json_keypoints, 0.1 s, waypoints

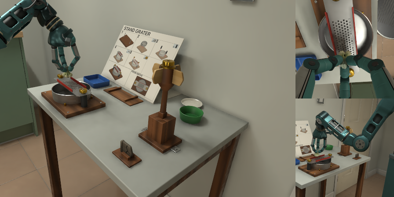R 431 257 135, 8 2 -100, -96 25 -7, 8, tips 0 -13 151, 10 6 150, -11 6 152. Base. Camera 456 -630 411, 31 85 -42, 95 -31 7
{"arm": {"points": [421.8, 254.9, 254.5, 444.3, 253.4, 135.8, 417.3, 260.5, 133.9], "thumb": [0.0, -13.2, 151.3], "index": [9.5, 5.5, 150.4], "middle": [-11.0, 6.4, 151.8]}, "base": [0.0, 0.0, 0.000]}

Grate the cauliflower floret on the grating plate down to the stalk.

{"arm": {"points": [431.1, 259.0, 256.8, 441.3, 257.2, 136.9, 421.6, 260.6, 136.8], "thumb": [0.0, -1.1, 145.1], "index": [-4.5, -3.5, 141.4], "middle": [5.0, -3.7, 141.8]}, "base": [-1.0, 0.0, 0.000]}
